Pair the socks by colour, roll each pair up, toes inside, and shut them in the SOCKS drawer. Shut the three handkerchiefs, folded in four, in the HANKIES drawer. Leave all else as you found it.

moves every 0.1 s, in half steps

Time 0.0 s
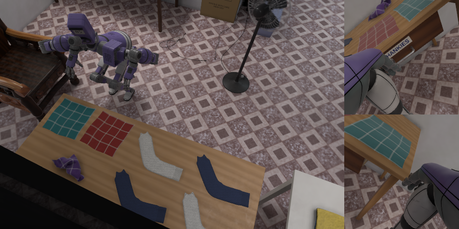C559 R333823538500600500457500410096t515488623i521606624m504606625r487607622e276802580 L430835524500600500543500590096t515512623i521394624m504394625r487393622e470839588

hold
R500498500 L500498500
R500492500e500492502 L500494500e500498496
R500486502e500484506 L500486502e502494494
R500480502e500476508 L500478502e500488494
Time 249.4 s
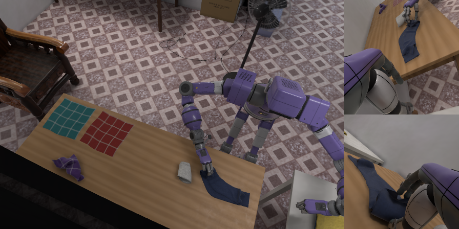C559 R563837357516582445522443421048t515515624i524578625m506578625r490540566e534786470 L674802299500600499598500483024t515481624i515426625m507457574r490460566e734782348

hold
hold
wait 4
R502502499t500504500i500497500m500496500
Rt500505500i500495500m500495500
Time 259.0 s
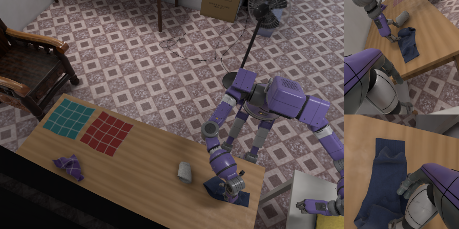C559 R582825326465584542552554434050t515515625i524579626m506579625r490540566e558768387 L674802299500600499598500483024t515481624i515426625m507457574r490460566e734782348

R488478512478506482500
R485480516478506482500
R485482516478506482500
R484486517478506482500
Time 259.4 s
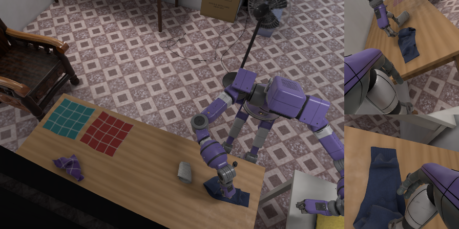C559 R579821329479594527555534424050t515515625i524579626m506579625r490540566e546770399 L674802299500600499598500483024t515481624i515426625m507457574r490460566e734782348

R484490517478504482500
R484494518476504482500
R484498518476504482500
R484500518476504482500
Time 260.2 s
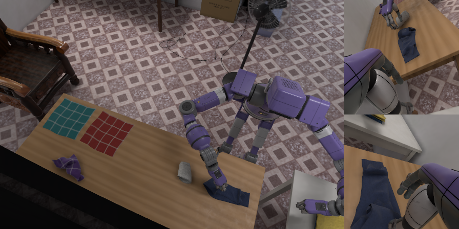C559 R573820335505600492555490417050t515515625i524579626m506579625r490540566e532778426 L674802299500600499598500483024t515481624i515426625m507457574r490460566e734782348

R483504521475502485500
R483506521477502484500e488506563
R483506521476502482500
R482508522474504483500
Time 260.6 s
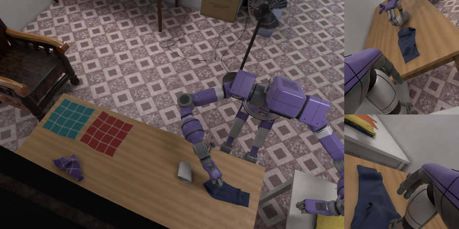C559 R570821339516595473551468420050t515515625i524579626m506579625r490540566e529780440 L674802299500600499598500483024t515481624i515426625m507457574r490460566e734782348

R482508522477502484500
R483510521478502486500
R484510518480502485500
R487508515484502490500
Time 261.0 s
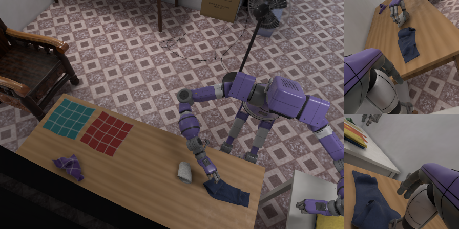C559 R567823343526587458545451425050t515515625i524579626m506579625r490540566e530783451 L674802299500600499598500483024t515481624i515426625m507457574r490460566e734782348

R489508510488502493500
R495504504
hold
hold
hold
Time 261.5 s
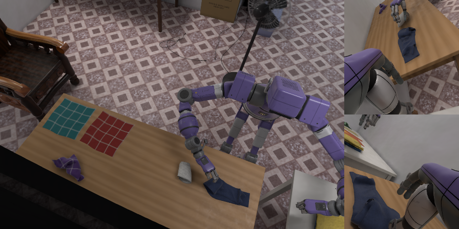C559 R566823344527585454543447427050t515515625i524579626m506579625r490540566e531785455 L674802299500600499598500483024t515481624i515426625m507457574r490460566e734782348

R504508500t500496500i500504500m500504500
R506514499
R507520497500498500500
R508524494
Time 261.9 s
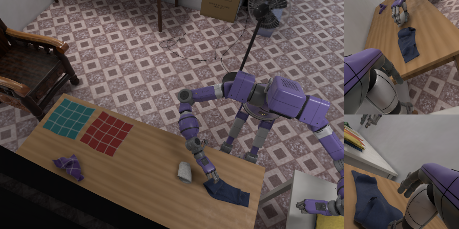C559 R567826344528585455544447428057t515511625i524583626m506583625r490540566e531787454 L674802299500600499598500483024t515481624i515426625m507457574r490460566e734782348

R510530493500498500500t500499500
R510534493
R507532492
R505528491
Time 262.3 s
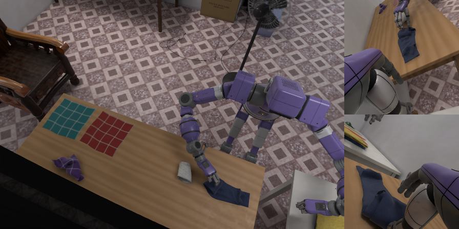C559 R569833342528585455545447428058t515510625i524583626m506583625r490540566e533792452 L674802299500600499598500483024t515481624i515426625m507457574r490460566e734782348

R504520494
R503516496e501502493
R501508497e499498494
R499502498
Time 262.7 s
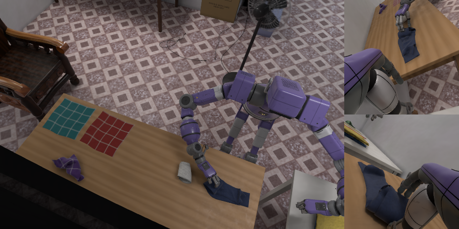C559 R570836341528585455545447428058t515510625i524583626m506583625r490540566e534794450 L674802299500600499598500483024t515481624i515426625m507457574r490460566e734782348

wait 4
Rt500503500i500497500m500497500
R500502500t500505500i500495500m500495500
R501502497m500495500
R501502497t500504500i500495500m500495500
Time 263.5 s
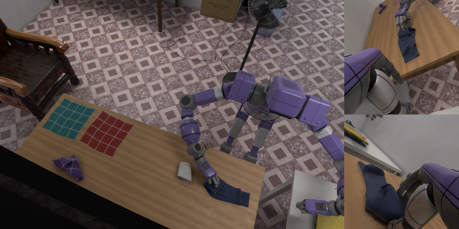C559 R570837341528585455545447428050t515514625i524579626m506579625r490540566e534794450 L674802299500600499598500483024t515481624i515426625m507457574r490460566e734782348

R501502497t500504500i500495500m500495500
Rt500504500i500495500m500495500
R502502499t500504500i500494500m500495500
R501502497t500504500i500494500m500495500
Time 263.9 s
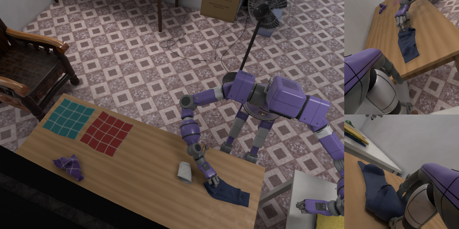C559 R570837340528585455545447428039t515518625i524572626m506573625r490540566e534794449 L674802299500600499598500483024t515481624i515426625m507457574r490460566e734782348

R501504497t500505500i500494500m500495500
Rt500505500i500494500m500495500
R502502499t500505500i500494500m500495500
Rt500505500i500494500m500495500
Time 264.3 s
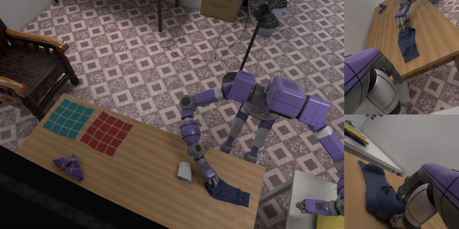C559 R570838340528585455545447428027t515524625i524565626m506566625r490540566e535795449 L674802299500600499598500483024t515481624i515426625m507457574r490460566e734782348

R501502497t500506500i500494500m500495500
Rt500506500i500493500m500494500
R501502497t500506500i499493500m500494500
R499504498t500506499i499493499m500494499
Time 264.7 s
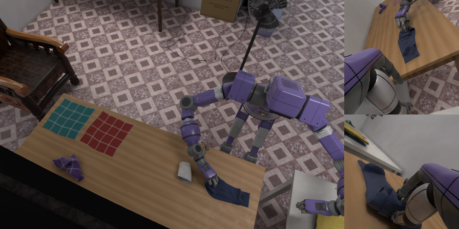C559 R570838339528585455545447428014t515530625i524558626m506560626r490540566e535795449 L674802299500600499598500483024t515481624i515426625m507457574r490460566e734782348

Rt500507499i500492499m500494499
R502502499t499507500i500492499m500494500
Ri499492499m500495500
Rt499502499i499493498m500493499
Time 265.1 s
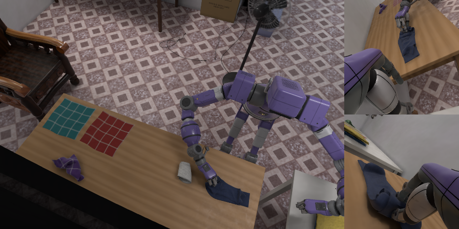C559 R570838339528585455544447428007t515531626i525553626m507555627r490540566e535795448 L674802299500600499598500483024t515481624i515426625m507457574r490460566e734782348

R500502500i499496499m500492499
Rm499492499
Rt500512498i498496499m499497498
Rt501517496i498494498m499496496r500501498
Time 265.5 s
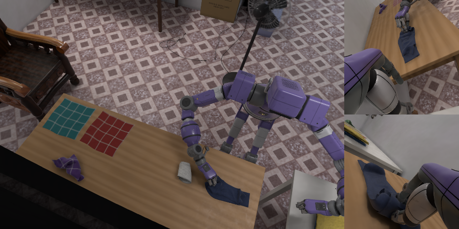C559 R570838339528585455544447428007t515529626i525551626m507551627r490540566e535795448 L674802299500600499598500483024t515481624i515426625m507457574r490460566e734782348

Rt501520495i497492497m499494495r500500497
Rr500500497
Rt501518495r500500497
Rr500500497
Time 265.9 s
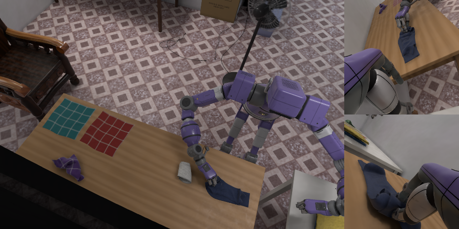C559 R570839339528585455544447428005t515532625i524552626m506553626r490540562e535795448 L674802299500600499598500483024t515481624i515426625m507457574r490460566e734782348

R501496497505498502500r500500497
R500492496510498506500r500500497
R502488495514498511500r500501497
R504482494519496513500r500501497
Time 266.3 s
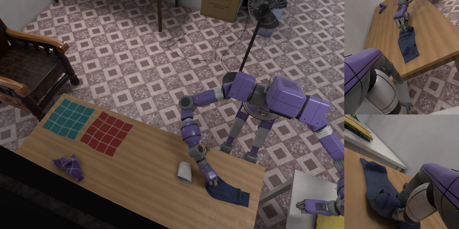C559 R571837339524590463549456425005t515532626i524552626m506553626r490541558e533790445 L674802299500600499598500483024t515481624i515426625m507457574r490460566e734782348

R504480494522496514500
R504480494525496515500r500501499
R505480491526494517500
R505482491526494517500r500501499
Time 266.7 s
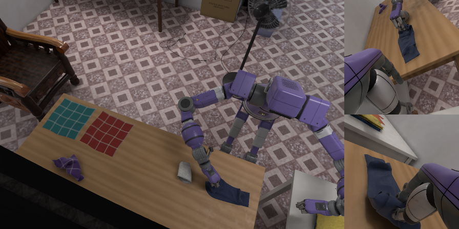C559 R571833338513597481556477420005t515532626i524552626m506553626r490542556e531783437 L674802299500600499598500483024t515481624i515426625m507457574r490460566e734782348

R505484491524494518500r500501499
R505482491523492520500
R506482490523490520500e507470446
R506482490522490518500
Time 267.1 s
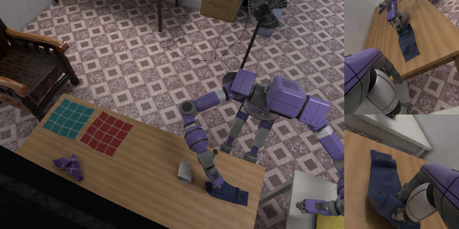C559 R572829336500600499562499422005t515532626i524552626m506552626r490543556e532777426 L674802299500600499598500483024t515481624i515426625m507457574r490460566e734782348

R506484490522492518500
R506488493523492520500
R507490492525490519500
R507490492524490518500
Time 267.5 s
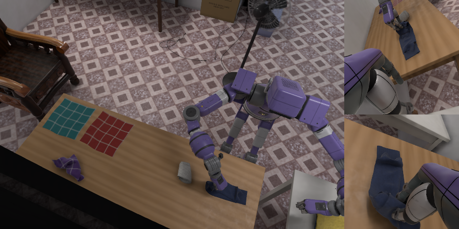C559 R572827335485598516566522428005t515532626i524551626m506552625r490543556e536773414 L674802299500600499598500483024t515481624i515426625m507457574r490460566e734782348

R507494492522492518500
R509498491521492521500
R511500490519490522500
R511502490519490522500
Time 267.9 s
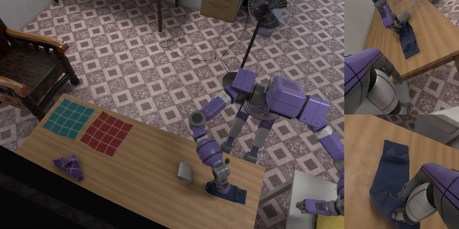C559 R574826334469591529566542438005t515532626i524551626m506552625r490543556e543769403 L674802299500600499598500483024t515481624i515426625m507457574r490460566e734782348

R511502490519490522500
R512502492519488522500
R512502492517490523500
R514502491517490523500
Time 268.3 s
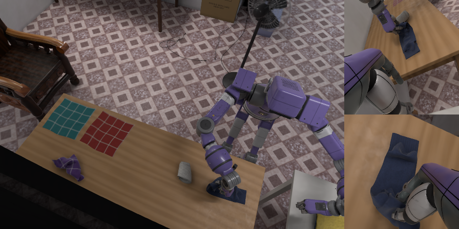C559 R575826333452579538561561450005t515532626i524551626m506552625r490543556e552767392 L674802299500600499598500483024t515481624i515426625m507457574r490460566e734782348

R512502492517490521500
R513504494516492519500
R511504495511494515500
R507502497509494509500e526492481
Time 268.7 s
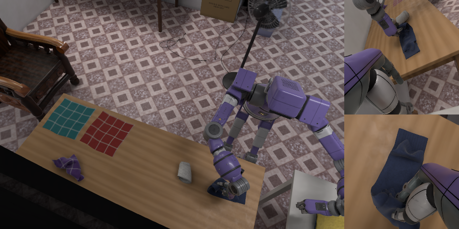C559 R577826331441568543555573460004t516532626i524551626m506552625r490543556e561766385 L674802299500600499598500483024t515481624i515426625m507457574r490460566e734782348

hold
R502500499501500502500
hold
hold
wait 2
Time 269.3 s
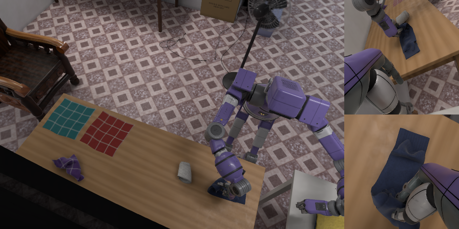C559 R578826331440567543555574461004t516532626i524551626m506551625r490543556e563765384 L674802299500600499598500483024t515481624i515426625m507457574r490460566e734782348

R505502497501496502500
R514504493501492502500
R524508489502486504500
R527510487502482504500
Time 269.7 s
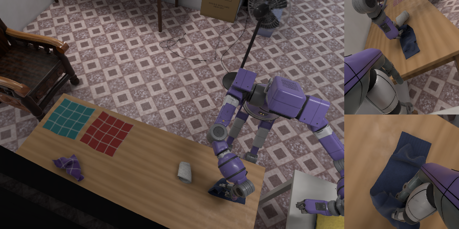C559 R581828329435565539556576466004t516532626i524551626m506551625r490543556e566766382 L674802299500600499598500483024t515481624i515426625m507457574r490460566e734782348

R529514486502482504500
R532520487501484502500
R528524489501488502500
R523524492500490500500
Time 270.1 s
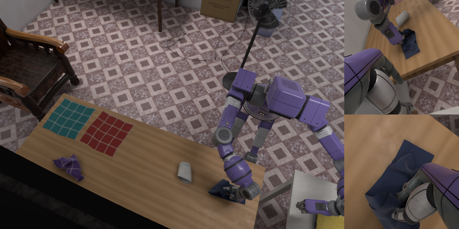C559 R587832327430564532558577473004t516532626i524551626m506551625r490543556e573768379 L674802299500600499598500483024t515481624i515426625m507457574r490460566e734782348

R517522494500492500500
R512516497
hold
R502502499
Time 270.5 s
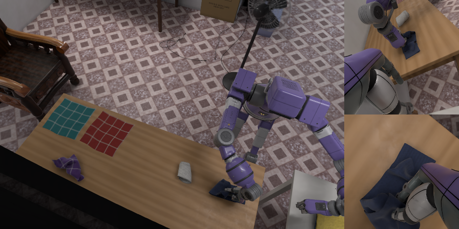C559 R589835326429564531559577475004t516532626i524551626m506551625r490543556e576770378 L674802299500600499598500483024t515481624i515426625m507457574r490460566e734782348

hold
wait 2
R496502502
R495502503
R491502504501498502500
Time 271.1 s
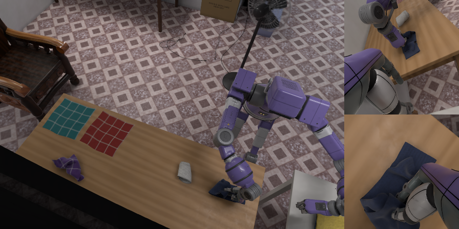C559 R588835326429564530559577475004t516532626i524551626m506551625r490543556e575770378 L674802299500600499598500483024t515481624i515426625m507457574r490460566e734782348

R489504505
R487504506501500502500
R487504506502500504500
R489502505
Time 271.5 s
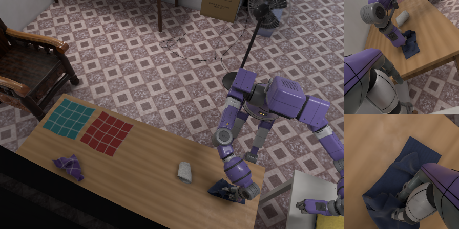C559 R586836327428562530557578476004t516532626i524551626m506551625r490543556e574770379 L674802299500600499598500483024t515481624i515426625m507457574r490460566e734782348

R495502503
R496500502
hold
R500500500
hold
Ri498492497
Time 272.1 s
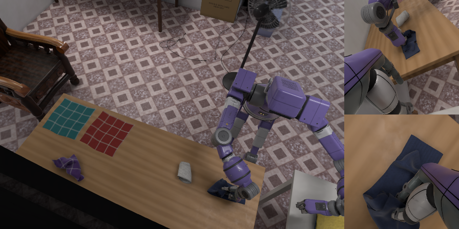C559 R585836328428562530557579476004t516532626i524551626m506551625r490543556e573771379 L674802299500600499598500483024t515481624i515426625m507457574r490460566e734782348

R502498499t500512496i499497499m500500499r500499502
R504496498t499502498i500511501m500509500r500499505
R504494498t499495499i500515500m500515500r500500507
R504496498t499492499i499511498m500514500r500500507
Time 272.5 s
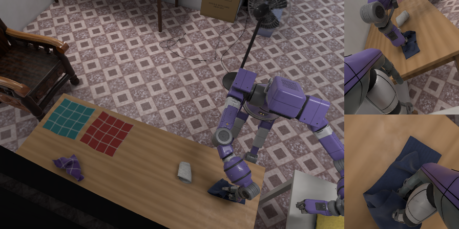C559 R586835327428562530557579476017t515530624i524562626m506563625r490542562e573770379 L674802299500600499598500483024t515481624i515426625m507457574r490460566e734782348

R505496497i499510498r500499505
R505496497t500497500i500504499m500503500r500498503
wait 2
Ri500500501
hold
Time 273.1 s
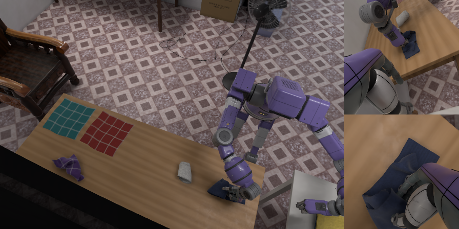C559 R587835327428562530557579476028t515525624i524568626m506569625r490540566e574770379 L674802299500600499598500483024t515481624i515426625m507457574r490460566e734782348

hold
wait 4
R514492496t500498500i500503500m500502500
R526484490499502498500t500492500i500508500m500508500
R525474488497502493500t500487500i500513500m500513500e510482493
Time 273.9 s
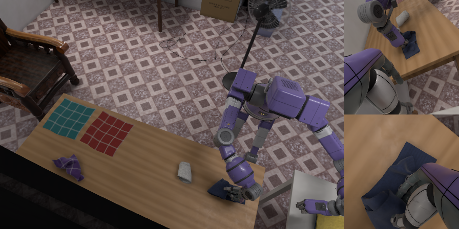C559 R589833326428562531557578476034t515523624i524572626m506571625r490540566e576769378 L674802299500600499598500483024t515481624i515426625m507457574r490460566e734782348

R518466491492504484500t500488500i500511500m500512500
R508462494490506478500
R503464496488506475500
R497470499487506473500
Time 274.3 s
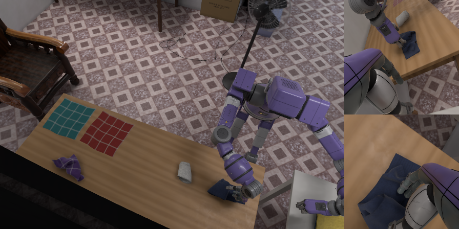C559 R592826324440575528567567468056t515511624i524582626m506583625r490540566e570765380 L674802299500600499598500483024t515481624i515426625m507457574r490460566e734782348

R493476503487506473500
R491480504487504473500
R487480506485504474500
R484484508487506473500
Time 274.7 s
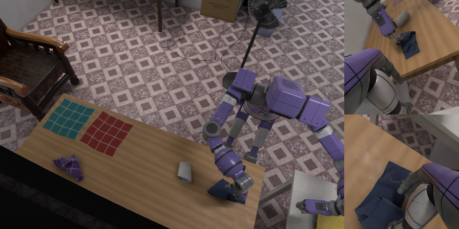C559 R591821325457588521578548460057t515511624i524582626m506583625r490540566e558766387 L674802299500600499598500483024t515481624i515426625m507457574r490460566e734782348

R482486509488506475500
R480488509486504476500e453506542
R480490509485504474500
R480494509487506473500
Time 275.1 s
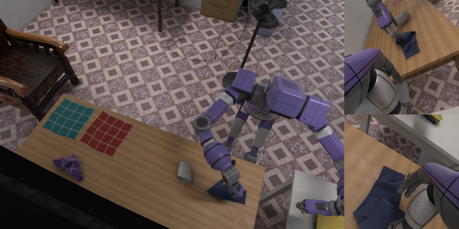C559 R588818327476596512584527453057t515511624i524582626m506583625r490540566e548768396 L674802299500600499598500483024t515481624i515426625m507457574r490460566e734782348

R482498509487506473500
R482500509486506476500
R480500509484506476500
R481502511482506475500
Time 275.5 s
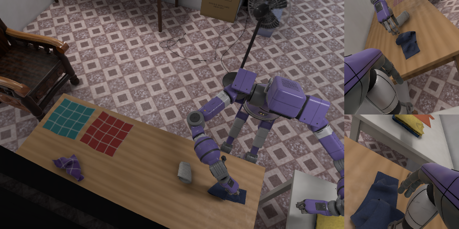C559 R584818328495600502585505447057t515511624i524582626m506583625r490540566e541774407 L674802299500600499598500483024t515481624i515426625m507457574r490460566e734782348

R481504511482506475500
R479504512484506476500
R479504512484508476500
R480506514484508475500
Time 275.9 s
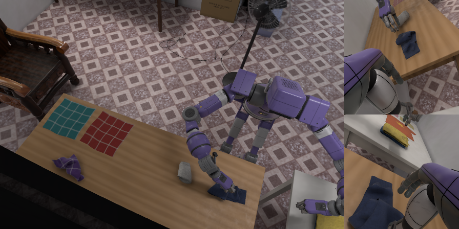C559 R581819330513599489581483443057t515511624i524582626m506583625r490540566e536780418 L674802299500600499598500483024t515481624i515426625m507457574r490460566e734782348

R478508515482506475500
R476510516482506475500
R478512515484506476500
R479514512485506478500e498524538
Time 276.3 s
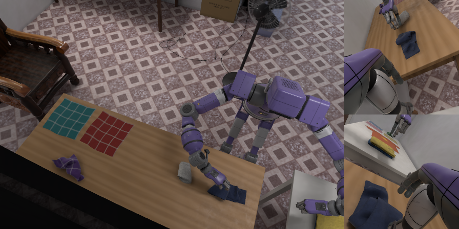C559 R576820333530592475572461443057t515511624i524582626m506583625r490540566e534787429 L674802299500600499598500483024t515481624i515426625m507457574r490460566e734782348

R481512511486506480500
R485510509491504485500
R490508507493502490500
R495506504495502494500
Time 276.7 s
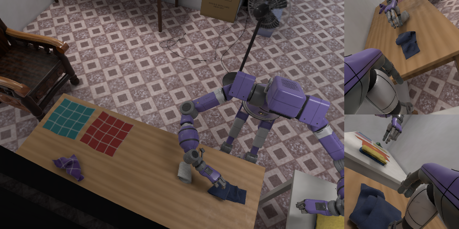C559 R573822335540586467565448445057t515511624i524582626m506583625r490540566e535792435 L674802299500600499598500483024t515481624i515426625m507457574r490460566e734782348

hold
hold
hold
R506500495501498502500t500501500i500499500m500498500
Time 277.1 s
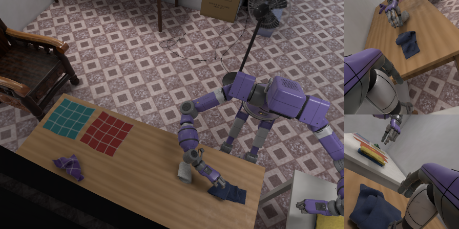C559 R573823335541585466564447445057t515511624i524582626m506583625r490540566e535792436 L674802299500600499598500483024t515481624i515426625m507457574r490460566e734782348

R513500490504494503500
R519502484505492506500
R524506484506490508500
R525510482506486508500
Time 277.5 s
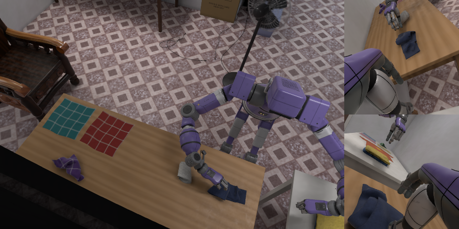C559 R577823332539587471570451447055t515512624i524582626m506581625r490540566e536792430 L674802299500600499598500483024t515481624i515426625m507457574r490460566e734782348

R525514482506486508500
R519518484504488509500
R516522488503490507500
R511530490502494504500
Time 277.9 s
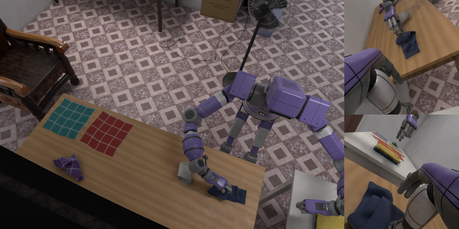C559 R582828329536591478577458453055t515512624i524582626m506581625r490540566e540792421 L674802299500600499598500483024t515481624i515426625m507457574r490460566e734782348

R507536492
R505536496
R504528498
R502514499
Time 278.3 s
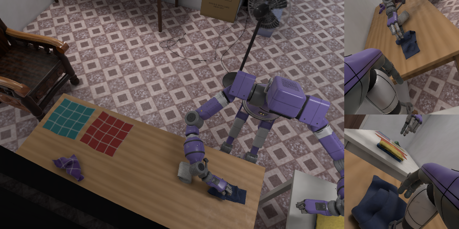C559 R583834328536591478578458453055t515512624i524582626m506581625r490540566e542795420 L674802299500600499598500483024t515481624i515426625m507457574r490460566e734782348

R500506500
R500502500e497492499
Rt501500500e497492499
hold
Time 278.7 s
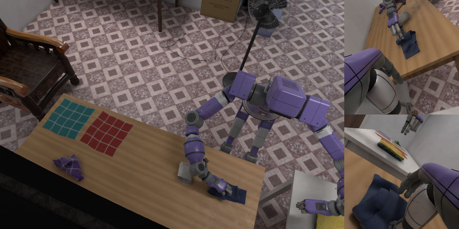C559 R583835328536591478578458453054t515512624i524582626m506581625r490540566e542794420 L674802299500600499598500483024t515481624i515426625m507457574r490460566e734782348

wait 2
Rt500503500i500497500m500497500
R500502500t500505500i500495500m500495500
R502504499i500495500m500495500
Rt500504500i500494500m500495500
